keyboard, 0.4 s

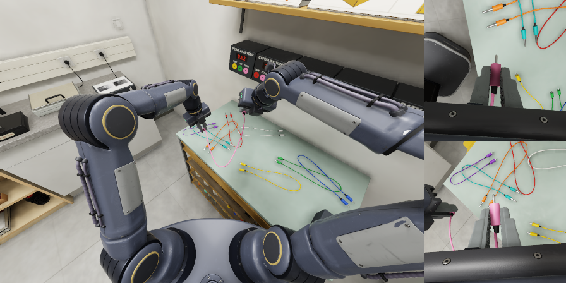R 125 338 442, -18 80 57, 97 23 -1, 12. L -45 489 492, 22 97 8, 82 -23 53, 12. Base. Head 0 50. Camera 740, 0 77 64, 100 0 0

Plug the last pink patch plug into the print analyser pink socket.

R> a72 f16 s30 j5 x12 L> a69 r46 s40 i12 e8 j3 x12
